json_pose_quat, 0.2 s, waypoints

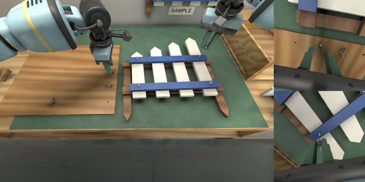R 598 -276 915, 0 0 -100, 37 93 0, 14. L 538 115 854, -1 1 -100, -100 2 1, 30. Base. Head 0 60. Camera 196 0 1246, 50 0 -87, 0 -100 0
{"right": {"position": [0.598, -0.276, 0.915], "rotation": [0.002, 0.190, 0.982, 0.000], "gripper": 0.014}, "left": {"position": [0.538, 0.115, 0.854], "rotation": [0.000, 0.700, -0.715, -0.005], "gripper": 0.030}, "base": [0.000, 0.000, 0.000], "head": [0.001, 1.049]}

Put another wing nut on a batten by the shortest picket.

{"right": {"position": [0.597, -0.275, 0.914], "rotation": [-0.002, 0.195, 0.981, -0.002], "gripper": 0.000}, "left": {"position": [0.538, 0.115, 0.844], "rotation": [-0.004, 0.699, -0.715, 0.000]}}
